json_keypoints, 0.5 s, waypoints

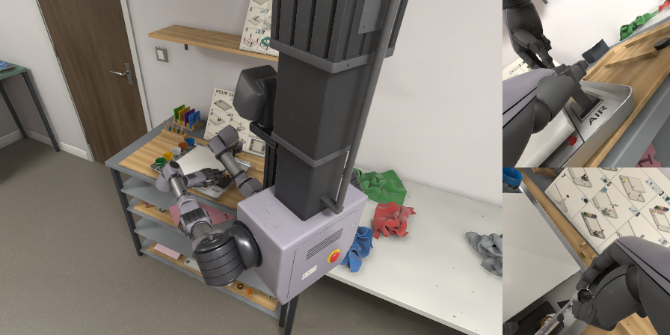R 670 -216 121, 0 1 -100, 72 -70 -1, 15, tips 15 30 124, 22 59 126, 5 61 125, -12 41 57, -28 39 52. L 629 -57 27, 1 -44 -90, 1 90 -44, 29, tips 56 -104 74, 30 -143 97, 5 -153 102, -20 -145 98, -44 -122 85. Base. Camera -368 444 1019, 63 -48 -61, -59 -81 2
{"right": {"points": [669.8, -217.3, 240.7, 657.2, -204.2, 120.9, 682.0, -228.3, 120.6], "thumb": [15.2, 30.3, 124.0], "index": [21.5, 59.2, 125.7], "middle": [5.0, 60.6, 124.8], "ring": [-11.6, 41.3, 56.9], "little": [-27.5, 39.1, 51.6]}, "left": {"points": [627.7, -3.7, 134.6, 628.9, -35.0, 16.1, 628.5, -79.2, 38.1], "thumb": [55.7, -103.6, 74.2], "index": [30.3, -142.8, 97.0], "middle": [5.0, -153.2, 102.1], "ring": [-20.1, -144.6, 97.8], "little": [-44.2, -121.5, 85.2]}, "base": [0.0, 0.0, 0.000]}

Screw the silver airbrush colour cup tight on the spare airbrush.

{"right": {"points": [668.6, -216.7, 239.6, 667.7, -206.7, 119.6, 667.1, -227.0, 119.6], "thumb": [17.4, 47.0, 118.9], "index": [20.5, 48.7, 122.1], "middle": [5.0, 52.6, 121.5], "ring": [-11.6, 43.5, 55.5], "little": [-27.4, 39.5, 50.7]}, "left": {"points": [625.5, -6.0, 126.6, 625.2, -38.8, 9.9, 625.2, -70.3, 23.9], "thumb": [55.5, -103.7, 74.2], "index": [30.6, -142.8, 97.0], "middle": [5.0, -128.9, 122.2], "ring": [-19.7, -144.2, 97.1], "little": [-43.9, -121.4, 85.3]}, "base": [0.1, 0.1, 0.000]}
